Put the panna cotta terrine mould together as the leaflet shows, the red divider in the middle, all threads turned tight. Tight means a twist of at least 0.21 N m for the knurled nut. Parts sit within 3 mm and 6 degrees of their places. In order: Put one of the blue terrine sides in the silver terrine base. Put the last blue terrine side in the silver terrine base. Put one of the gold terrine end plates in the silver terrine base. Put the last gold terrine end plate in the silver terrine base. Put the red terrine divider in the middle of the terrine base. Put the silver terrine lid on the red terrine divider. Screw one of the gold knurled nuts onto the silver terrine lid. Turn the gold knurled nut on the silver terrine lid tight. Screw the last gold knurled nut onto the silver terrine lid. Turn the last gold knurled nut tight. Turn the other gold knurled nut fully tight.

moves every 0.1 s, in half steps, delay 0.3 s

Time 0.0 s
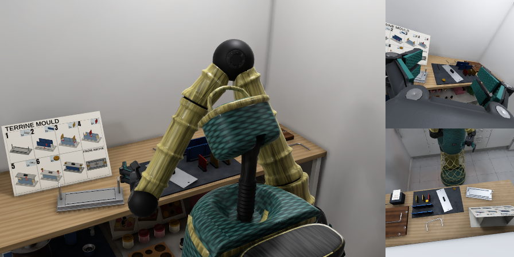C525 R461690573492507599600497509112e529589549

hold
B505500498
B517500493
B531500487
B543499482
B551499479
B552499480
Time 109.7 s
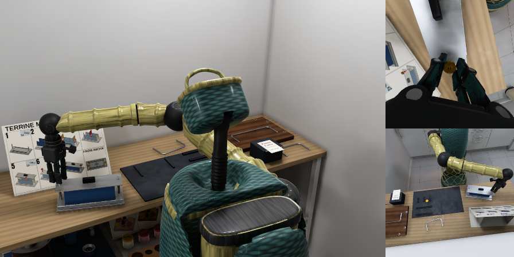C525 R369735629500600500471500404025e488672639

R500508500
R500510500
R500510500
R498510500
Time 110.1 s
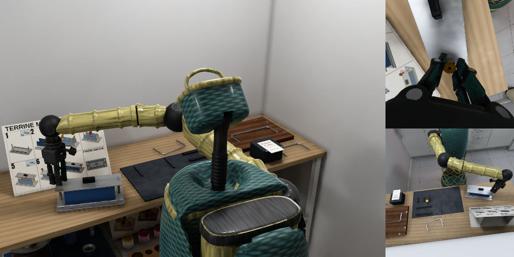C525 R369737629500600500471500404025e488673639

hold
R498510500
hold
hold
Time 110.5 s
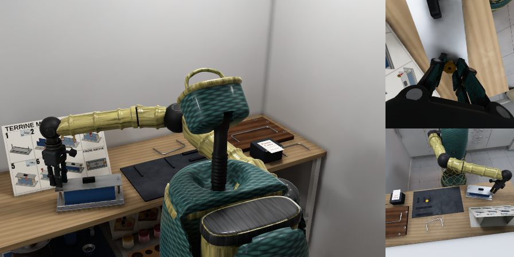C525 R369739629500600500471500404025e488674639

R500504500500514500500
R500500500500534500500
R500500500500558500500
R500500500500578500500
R500500500500592500500e500476492
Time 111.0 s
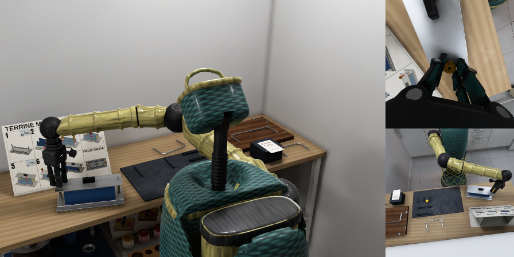C525 R369739629500600500464500407025e488674639

R500500500500600500500
R500500502500602500500
R500500502500602500500
R500500502500602500500
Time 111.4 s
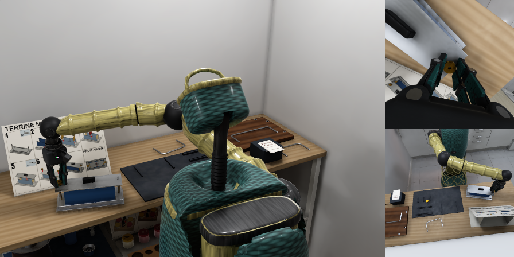C525 R369739629500600500416500446025e488671638

R502500502500604500500e499470488
R502500502500604500500
R502500502500602500500
R502500500500604498500
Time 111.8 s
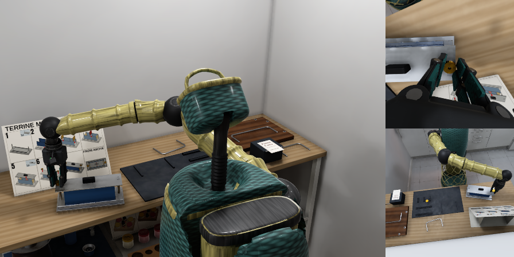C525 R369739629500600500402500521025e487666636

R502500500500604498500e493468479
R502500500500602498500
R502500500500602498500
R502500500500604498500
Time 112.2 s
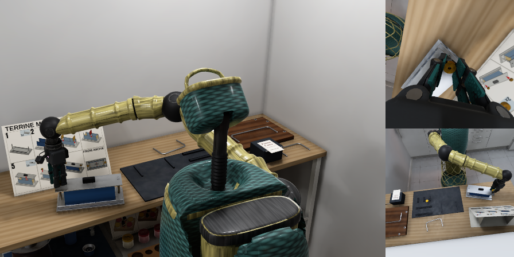C525 R368739629500600500447500585025e487660633

R502502500500606498500e492466471
R504502499500608498500
R502502500502610498500
R502502500502608498500
